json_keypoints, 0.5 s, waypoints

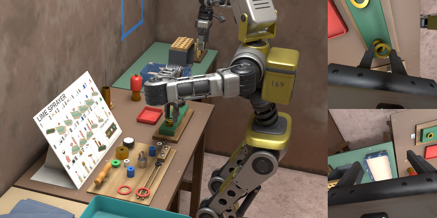R 312 -346 280, 0 0 -100, 0 100 0, 110. L 338 72 89, 0 1 -100, -87 50 0, 37. Base. Camera -106 1689 1021, 25 -85 -47, -95 -30 4
{"right": {"points": [312.4, -345.7, 400.4, 312.3, -410.9, 280.5, 312.5, -280.9, 280.3]}, "left": {"points": [338.2, 71.0, 208.9, 313.5, 85.9, 89.0, 362.8, 57.4, 88.8]}, "base": [0.0, 0.0, 0.000]}

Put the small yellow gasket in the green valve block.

{"right": {"points": [312.6, -345.7, 400.3, 312.5, -410.7, 280.3, 312.7, -280.7, 280.3]}, "left": {"points": [346.1, -76.8, 215.1, 323.9, -64.0, 95.1, 368.2, -89.6, 95.1]}}
